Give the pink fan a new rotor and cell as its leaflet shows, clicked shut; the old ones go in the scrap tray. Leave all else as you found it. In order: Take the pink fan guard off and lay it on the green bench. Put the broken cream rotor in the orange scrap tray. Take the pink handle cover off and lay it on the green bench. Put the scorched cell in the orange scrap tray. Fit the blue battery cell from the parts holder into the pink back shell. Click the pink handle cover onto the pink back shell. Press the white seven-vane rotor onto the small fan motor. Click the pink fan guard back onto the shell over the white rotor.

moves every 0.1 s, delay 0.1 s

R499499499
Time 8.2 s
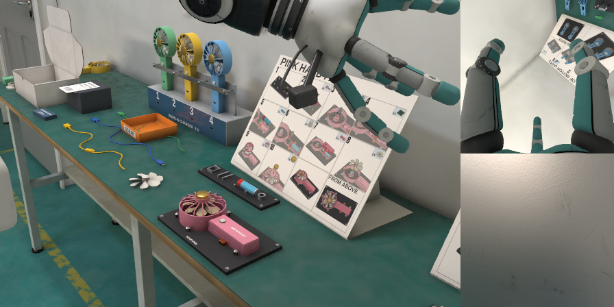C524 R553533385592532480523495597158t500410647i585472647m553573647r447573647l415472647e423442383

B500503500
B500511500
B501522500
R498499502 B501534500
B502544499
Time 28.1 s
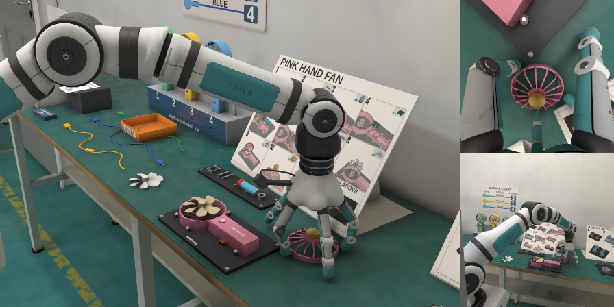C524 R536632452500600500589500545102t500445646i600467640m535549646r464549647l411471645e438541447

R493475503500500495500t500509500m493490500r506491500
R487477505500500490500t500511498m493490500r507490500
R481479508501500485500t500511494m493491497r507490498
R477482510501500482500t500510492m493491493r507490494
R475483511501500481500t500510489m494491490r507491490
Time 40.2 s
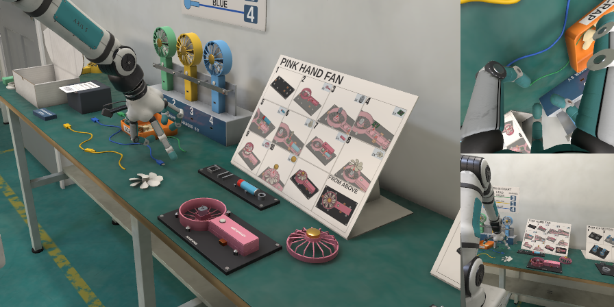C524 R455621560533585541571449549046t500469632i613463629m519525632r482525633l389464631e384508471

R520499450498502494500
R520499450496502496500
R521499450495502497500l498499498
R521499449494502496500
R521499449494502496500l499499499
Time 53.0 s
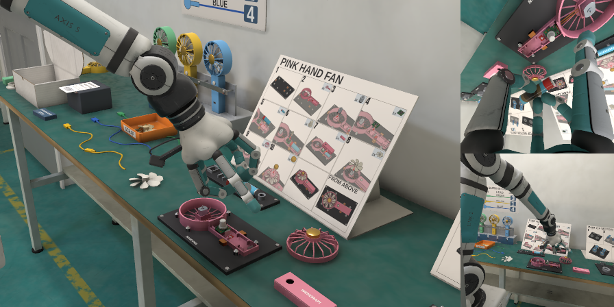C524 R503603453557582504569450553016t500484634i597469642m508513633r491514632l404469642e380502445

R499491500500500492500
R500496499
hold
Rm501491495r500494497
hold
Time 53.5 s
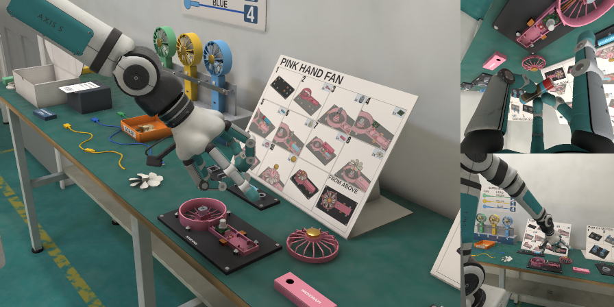C524 R503599453564576504564443552016t500484634i597469642m508513633r491514632l404469642e374502445

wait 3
R500500499
hold
Rm502491496r499495498
hold
hold
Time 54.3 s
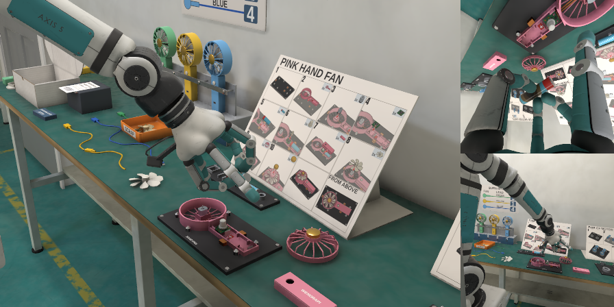C524 R503599453564576504564444552015t500484634i597469642m508513632r492513632l404469642e374502445

B503501500
B510505500
B515508500
B513507500
hold
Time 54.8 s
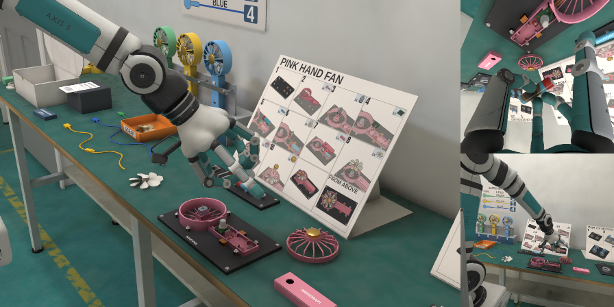C524 R505599457564576504564444552016t500483634i597469642m509512633r491513632l404469642e376502448

hold
hold
hold
Rr498495498
hold
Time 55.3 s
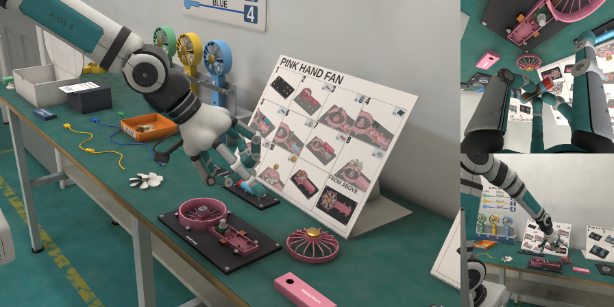C524 R506599458564576504564444552016t500483634i597469642m509512633r491513632l404469642e377502450

hold
R497499504
R495499511
R491499521
R487499531500499500500
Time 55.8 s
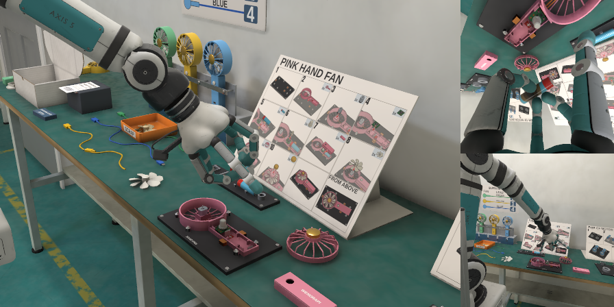C524 R504599461564576504564444552016t500483634i597469642m509512633r490513632l404469642e376501450

R483499538501499500500
R482500541
R482500542502499500500
R482500542502499501500
R482500542502499501500
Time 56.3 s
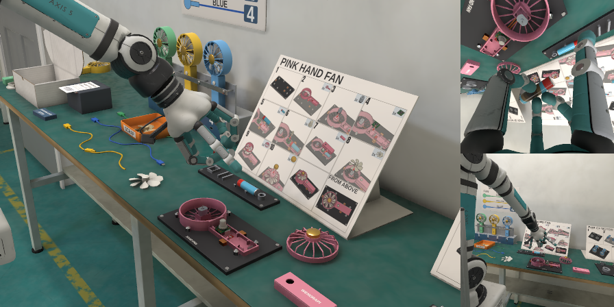C524 R495599482564576506563443552016t500483634i597469642m509512633r490512632l404469642e371501451

R482499542503499501500
R482500542504499501500
R482500542504499501500
R482500542504498502500
R482499542504498502500
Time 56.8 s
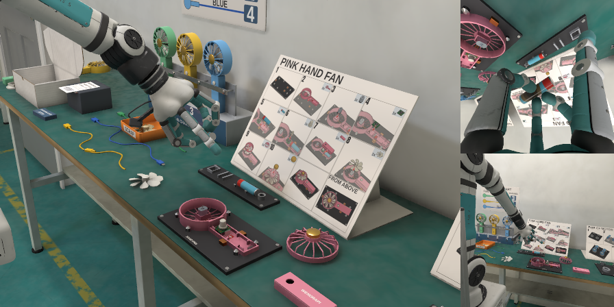C524 R485599505563577510563441550016t500483634i597469642m509512633r490512632l404469642e371501452

R482500541504498502500
R482500541505498502500
R482499542505498502500t500509493r500497498
R482499541505498503500
R482499541506497503500
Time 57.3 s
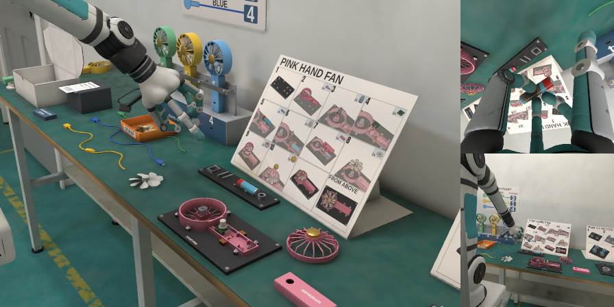C524 R476599528560578518564440548016t500483634i597469642m509512633r490512632l404469642e373501455

R482499541506497503500
R483499541506497503500
R483500541506497504500
R482499541506497504500
R482499541506497504500
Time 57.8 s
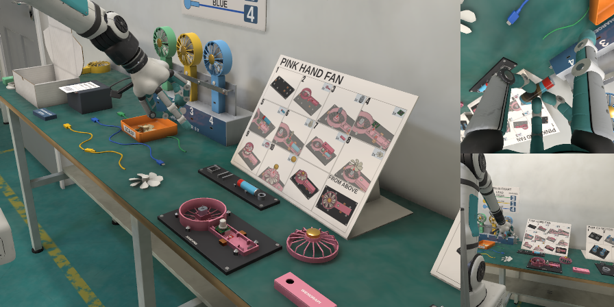C524 R466600551554579528566439545016t500483634i597469642m509512633r490512632l404469642e376502461

R482499541506497505500
R483499541505496506500
R483501540501496508500
R484504539497497510500
R485509539494497512500
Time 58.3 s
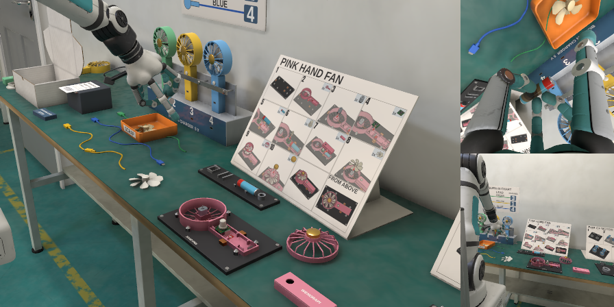C524 R456600574543583535570445545016t500483634i597469642m509512633r490513632l404469642e380505471

R485514538491497514500
R486520536489497515500
R486523535488497515500
R487525535487498514500r501497499
R487525534487499513500
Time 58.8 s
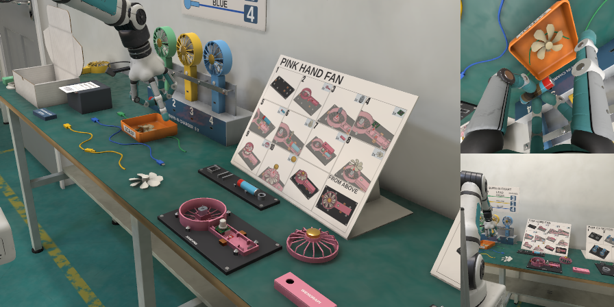C524 R447611594518597519578474557016t500483634i597469642m509512633r490513632l404469643e390516493

R488524531488499512500
R490520525491499510500
R493514516494499506500
R496508508497500503500
hold
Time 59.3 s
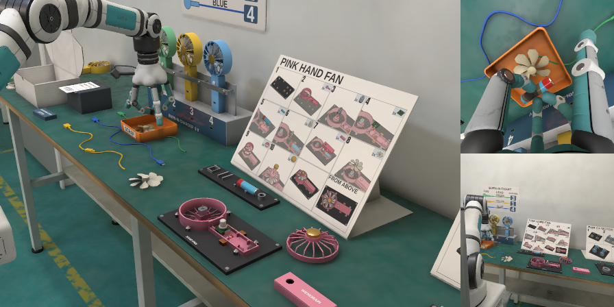C524 R442622607501600500580499560016t500483634i597469642m510512633r491513633l404469643e398539515

R500500500
hold
R500499499
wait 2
R500497498
hold
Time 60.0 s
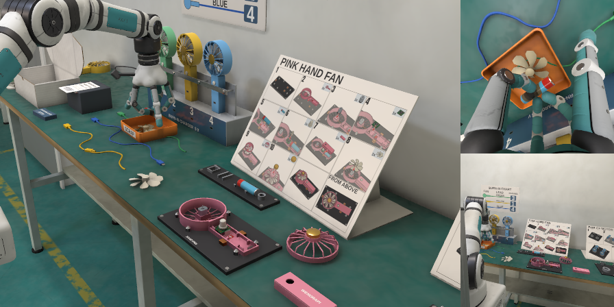C524 R441623608500600500580500560016t500483634i598469642m510512633r491514633l404469643e398541516

hold
hold
R500502499
R500507499499499501500
R499514498r500495497
R499518498500500500500
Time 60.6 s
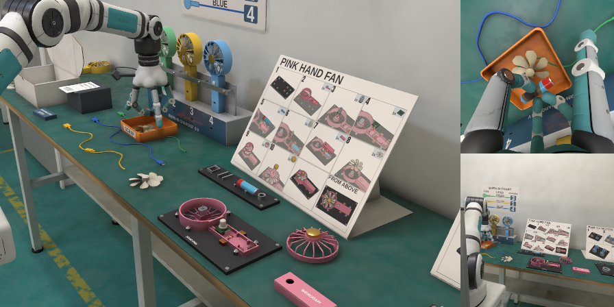C524 R442624608500600500580500560016t500483634i598469642m510512633r491514633l404469643e399542517

R499514498
R500507499
R500503499
hold
hold
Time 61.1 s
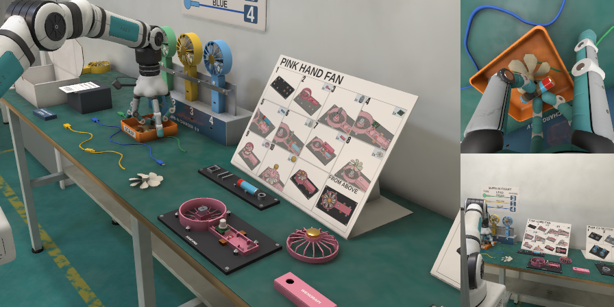C524 R442631608500600499580500560017t500483634i598469642m510512633r491514633l404469643e399544518

hold
Rt500505497i501500499m500496498r500497499
Rt500501500i501500500m500499500r500499500
Rt500499500m500501500r500501500
Rm501501500r499501500
Rt500498500m501501500r499502500
Rt500497500i504499498m502503500r498503500l496499497
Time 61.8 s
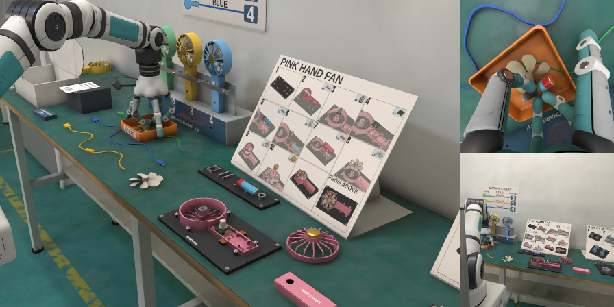C524 R442631608500600500580500560018t500483634i598469641m510513633r490514633l404469643e399544518

Rt500497499i508497494r498502500l491497494
Rr499501500l491497494
Ri507497494l491497493
Ri507497494l494498495
R500496498i507498494l494498495
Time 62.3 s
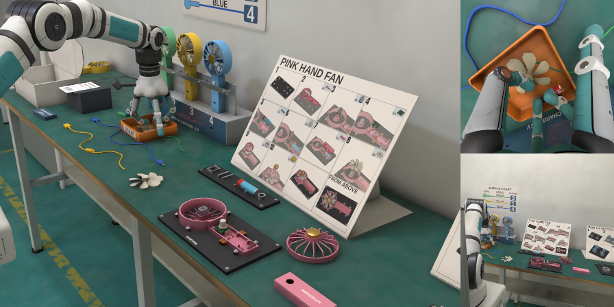C524 R442631608500600500580500560024t500479633i604466637m512516633r489517633l394466636e399544518

R500493498i507498494l495498495
R502486494502500499500t500499500i507498494m501502500r498501500l496499496
R507479487505500498500i506498494l498499498
R513475478509500496500i504499497r499501500l496499496
R518478468512500493500l496499496
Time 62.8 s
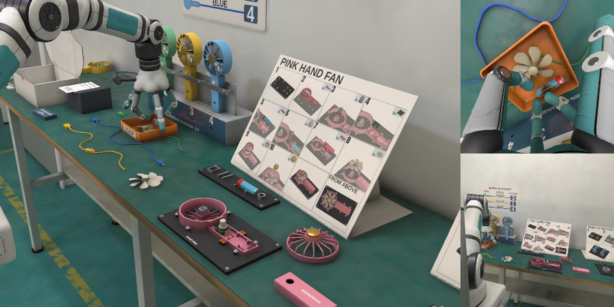C524 R444625604502600505580496560027t500479633i612464630m513517633r487517633l390464632e399538514

R523483461514500491500l497499497
R526489456515501490500t500500499l496499496
R528495453515501489500
R528498451515501487500l497499497
R528499451513501486500m500500499
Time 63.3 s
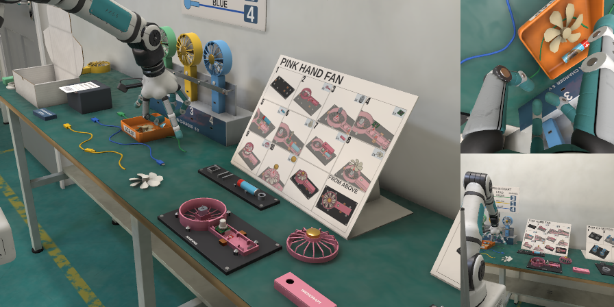C524 R458619584519593531577466555027t500479632i612464630m513517633r487517633l389464631e394516491

R528499452511501486500
R529500453508501488500
R530499453503501491500
R530499453498502495500
R530499453495502498500
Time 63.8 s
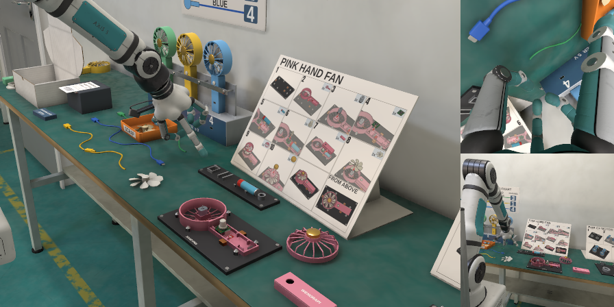C524 R474618559538582543568444547027t500478632i612464630m513517632r487517633l389464631e391508474

R530499453492502502500
R531498454488502507500
R532498454486502511500
R532498454486501513500
R531499454487501514500
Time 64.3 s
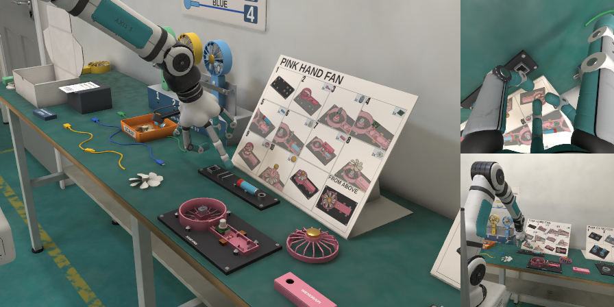C524 R491618534530592526574461554027t500478632i612464630m513517632r487517633l389464631e397509470

R531502454488501516500
R530507457489501516500
R527513461491501515500
R522516468493501513500
R514513479496501509500
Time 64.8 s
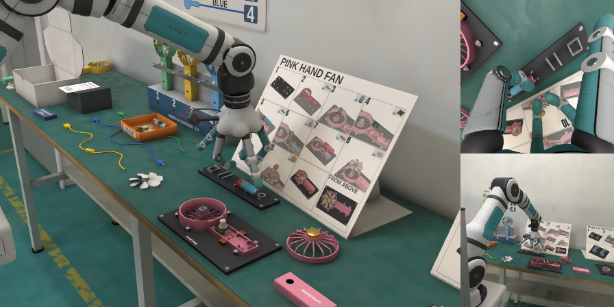C524 R506622512503600507581493558027t500478632i612464631m513517632r487517633l389464631e415519471

R506508489498500505500
R501503495
hold
hold
hold
hold
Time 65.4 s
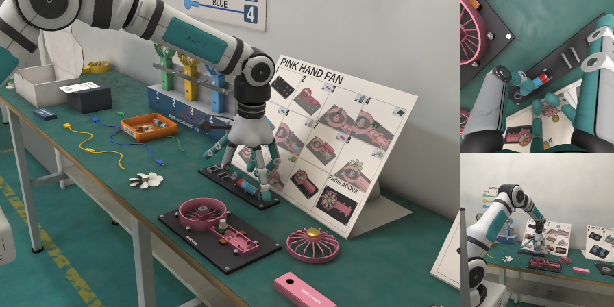C524 R509626508496600504582501558027t500478632i612464631m513517632r487517633l389464631e423525471

R500500501
hold
hold
R499499499
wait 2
R499503499
R499507499
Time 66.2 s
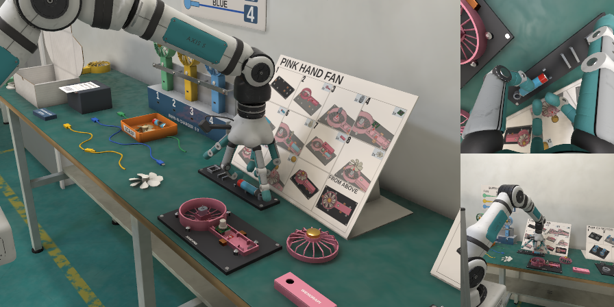C524 R509626508496600505582500558027t500478632i612464631m513517632r487517633l389464631e423525471

R499513499500501499500
R499517499
R499514500
R499507500
R500502499
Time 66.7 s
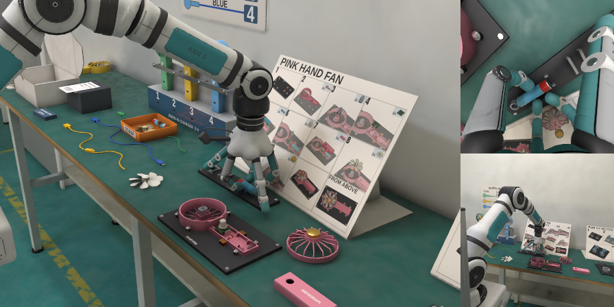C524 R508633508497600504582500557027t500478632i612464631m513517632r487517633l389464631e424526472

hold
R499500499
Rt500501500r500499500l498499498
Rt500504500m498497500r502497500
Rt500508500m495494500r504494500
Rt500505500m494492500r502497500
Rt500505500m497496500r502497501
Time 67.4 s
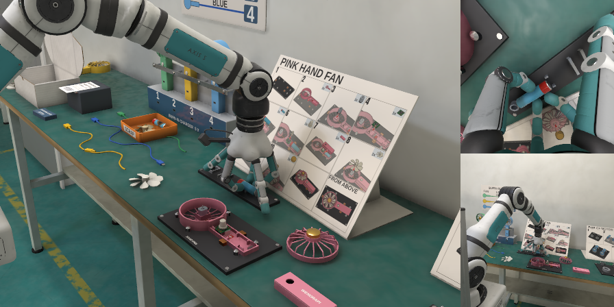C524 R508634508497600504582500557020t500482632i612464631m511515633r489515632l388464630e424526472

Rt500501499m500499499r500499500
Rt500504496i499500500m499497496r502497497l502500501
Rt500507494i496501503m497494494r504494495l505501504
Rt500508494i494502505l508502506
R499496499i494502504l506502505
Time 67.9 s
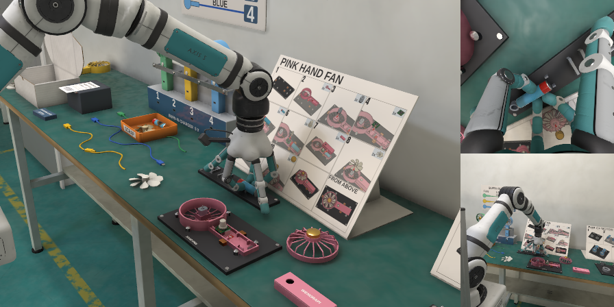C524 R508634508497600504582500557016t500484632i608465633m509514633r491514632l391464633e424526472

R499492499i496501503m497493495l504502503
R499485495r503493495
R498479488
R496476476500499500500i501500499l499500499
R495476465
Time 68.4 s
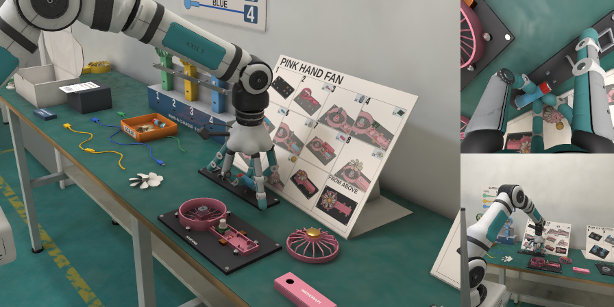C524 R508628506497600505582500557016t500485632i599468641m509514633r491514632l402468642e422524470

R494481456
R493488452500499500500
R492494450
R492497449500499501500
R492502449
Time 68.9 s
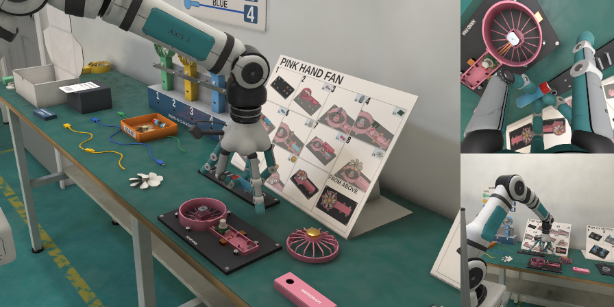C524 R505620483497600505581499559016t500485632i596469643m509514633r491514632l405469643e415517460

R492507450499499500500
R493511455t500507496m498492494r502493495
R494515462
R495515474
R497511486500499500500
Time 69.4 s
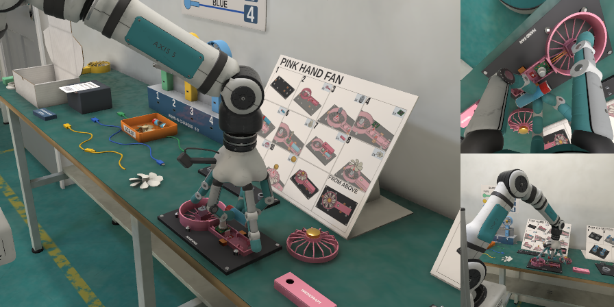C524 R502625458497600505580500560016t500484632i596469643m509514632r491514632l405469643e414515451

R498505494
R499501498
hold
hold
R500502500
R500505500500499500500
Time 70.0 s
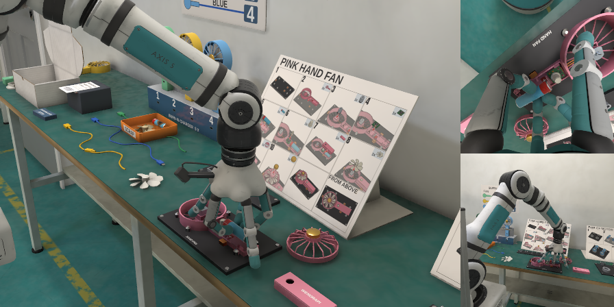C524 R501628455497600505580500560016t500484632i596469643m509513632r491513632l405469643e414515450

R500508500r501492495
R500508500500499500500
R499507500
R499505500
hold
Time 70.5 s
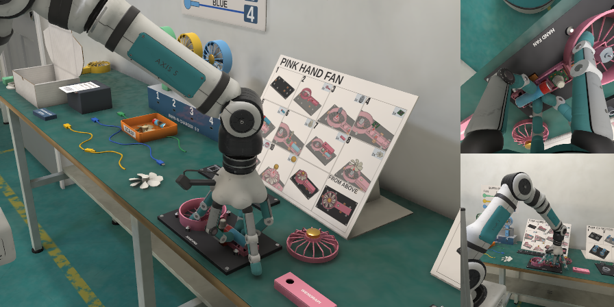C524 R501632455496600505579500562016t500484632i596469643m509513632r491513632l405469643e417517450

Rm499492495
hold
hold
R499499500
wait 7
Rt500505497i503499498m499494497r501494497l497499498
Rt500502499i501500499m500498499r500498499l499500499
Rt500499500i501500500m500501500r500501500l499500500
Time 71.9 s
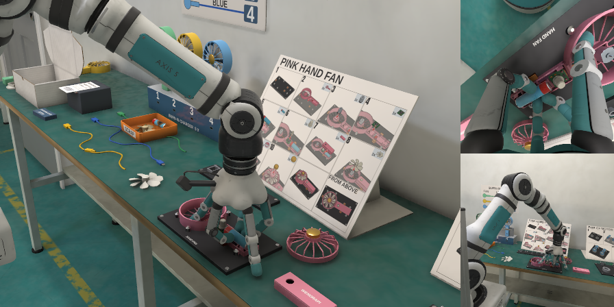C524 R502633455496600505579500562016t500484632i596469643m509513632r491513632l405469643e417517450

Rm501501500r499501500
Rt500499500i502499499l498499499
Rt500499500m501501500r499501500
Rt500497500i503499498m503503500r498502500l497499498
Rl497499498
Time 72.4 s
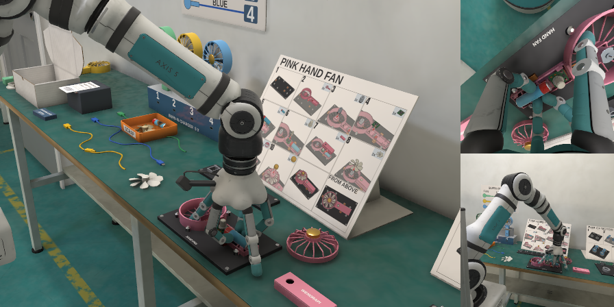C524 R501633455496600505579500562018t500482633i596469643m509514632r490514632l404469643e417517450

hold
hold
hold
R499496499
R501493497t500498500i503499498m501501500r499502500l498499498
R505489491t500494500i506498496m503504500r497505500l494498495
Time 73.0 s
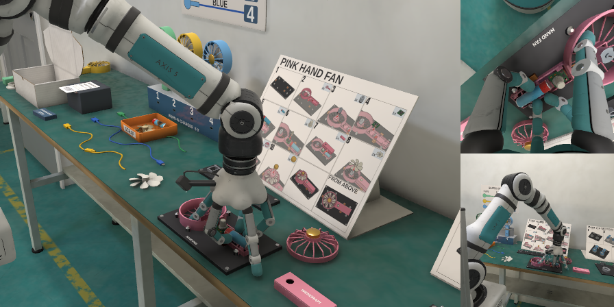C524 R501632455496600505579500562024t500480633i596469642m512517632r489516632l403469642e417516450

R511486483499500499500t500491499i511496492m505507500r494507500l489496491
R518488473t500491500i508497494m506507501r494507501l489496491
R523492464499501499500
R527497460498501499500i508497493r498503500l488496489
R528498459498501499500m501501500
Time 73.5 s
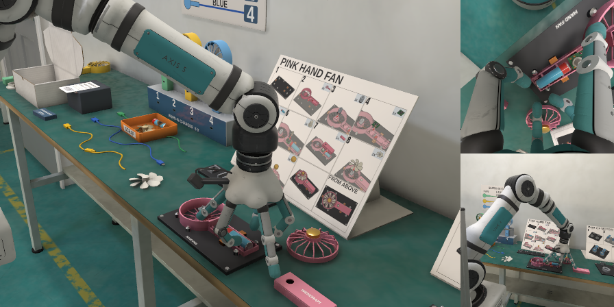C524 R509627444498600504579500561043t500470633i605466636m517524633r483524633l398467638e420519446

R528499459498501499500i504499496
R527499459498501498500i503499497
R524501463l494498494
R520501469498500498500l496499496
R513502480
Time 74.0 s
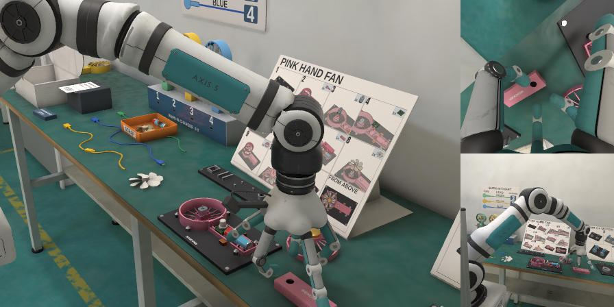C524 R524627423499600501580500560046t500469633i612464630m518525633r482525632l391464633e430529438

R507502489l496499496
Rl496499496
hold
hold
hold
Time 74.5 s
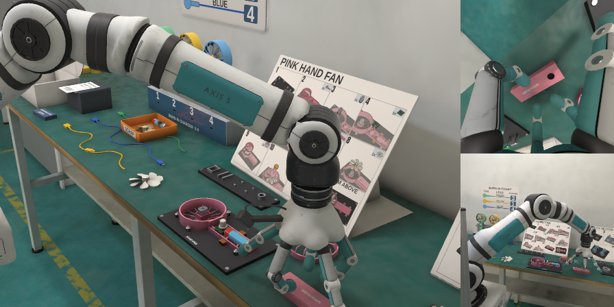C524 R529628416500600500580500560046t500469633i613463629m518525633r482525632l391465633e433533436

hold
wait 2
R499502500500501500500
R499507500
R500512500
R500514500
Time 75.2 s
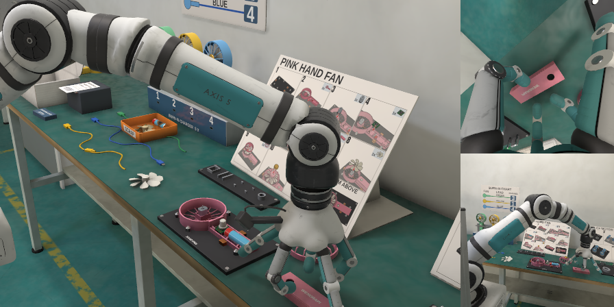C524 R529630417500600499580500559046t500469633i613463629m518525633r482525632l391465633e434534436

R499510500500501500500
R498505500
hold
R499500500
Rm499499500r501499500
